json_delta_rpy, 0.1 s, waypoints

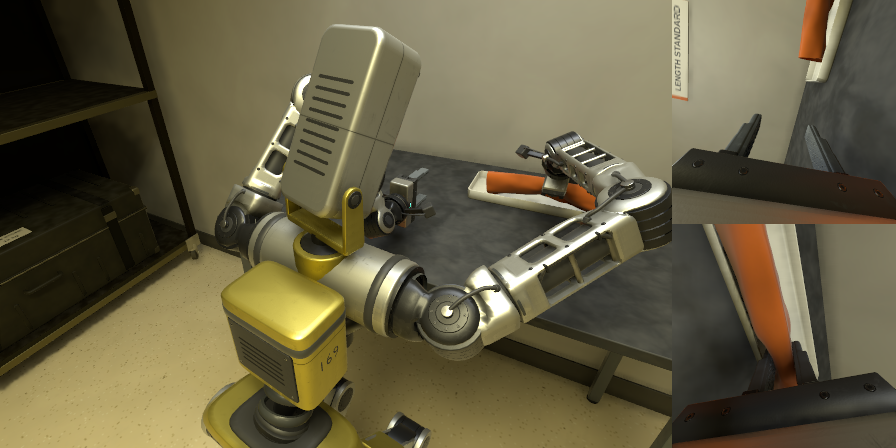R 662 -233 79, 69 8 -72, 72 7 69, 23. L 461 32 100, 100 0 0, 0 0 -100, 62. Base. Camera -356 -347 554, 66 53 -54, 60 -80 -5

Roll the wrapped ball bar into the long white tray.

{"right": {"position": {"x": -0.4, "y": 0.0, "z": 0.6}, "grip": 0.13}, "left": {"position": {"x": -0.2, "y": 0.0, "z": -0.2}, "rotation": {"roll": 0.0, "pitch": 1.0, "yaw": 0.1}}}
